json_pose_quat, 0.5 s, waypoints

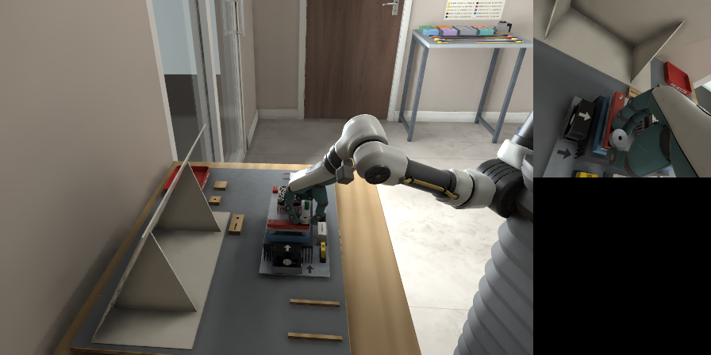R 505 -252 953, 0 1 -100, 87 -49 -1, 23, tips 15 28 125, 24 65 125, 6 66 125, -10 40 61, -22 41 55. Base. Camera 703 396 1466, -15 -84 -52, -98 19 -2
{"arm": {"position": [0.505, -0.252, 0.953], "rotation": [0.006, -0.864, -0.504, -0.005], "gripper": 0.023, "thumb": [0.015, 0.028, 0.125], "index": [0.024, 0.065, 0.125], "middle": [0.006, 0.066, 0.125], "ring": [-0.010, 0.040, 0.061], "little": [-0.022, 0.041, 0.055]}, "base": [0.000, 0.000, 0.000]}

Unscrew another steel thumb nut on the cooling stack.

{"arm": {"position": [0.506, -0.252, 0.952], "rotation": [0.001, -0.944, -0.329, 0.001], "gripper": 0.022, "index": [0.024, 0.066, 0.126], "middle": [0.007, 0.066, 0.125], "ring": [-0.010, 0.040, 0.065], "little": [-0.021, 0.039, 0.059]}}
